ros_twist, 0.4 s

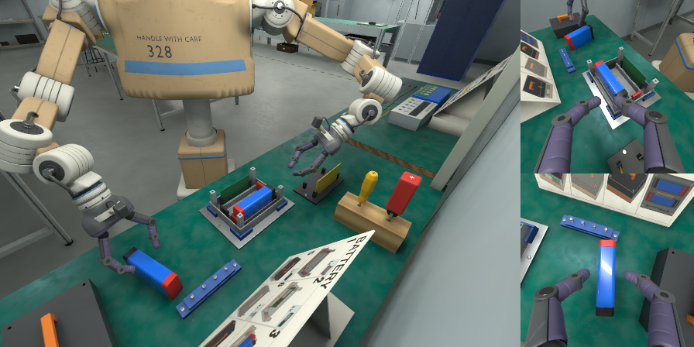R 550 -78 111, 29 41 -87, 81 -58 0, 51, tips 0 -34 146, 0 34 147. L 348 304 172, 14 -75 -64, -98 -18 0, 18, tips 0 18 146, 0 -17 147. Base. Camera 861 142 578, -77 9 -63, 11 99 2

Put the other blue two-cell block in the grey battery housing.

right_twist: {linear: {x: 0.001, y: 0.000, z: -0.024}, angular: {x: 0.00, y: 0.00, z: 0.00}}
right_gripper: {position: 0.051}
right_thumb: {thumb_x: 0.000, thumb_y: 0.000, thumb_z: 0.000}
right_index: {index_x: 0.000, index_y: 0.000, index_z: 0.000}
left_twist: {linear: {x: 0.000, y: 0.000, z: 0.000}, angular: {x: 0.00, y: 0.00, z: 0.00}}
left_gripper: {position: 0.018}
left_thumb: {thumb_x: 0.000, thumb_y: 0.000, thumb_z: 0.000}
left_index: {index_x: 0.000, index_y: 0.000, index_z: 0.000}
cmd_vel: {linear: {x: 0.000, y: 0.000}, angular: {z: 0.000}}
